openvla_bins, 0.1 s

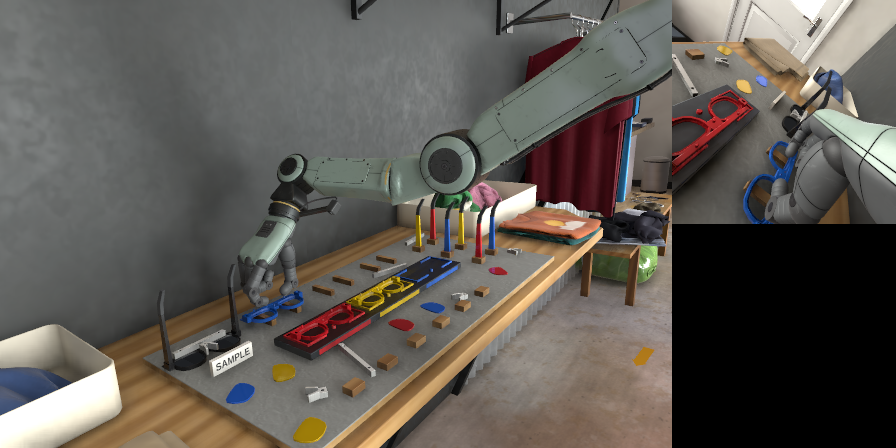R -123 151 980, 6 97 25, -60 24 -76, 23, tips 22 27 129, 22 85 130, 8 53 89, -14 48 80. Base. Camera 436, -5 -96 -26

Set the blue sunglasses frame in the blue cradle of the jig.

128 133 129 128 128 128 49 128 128 128 128 128 128 128 128 128 128 128 128 128 128 128
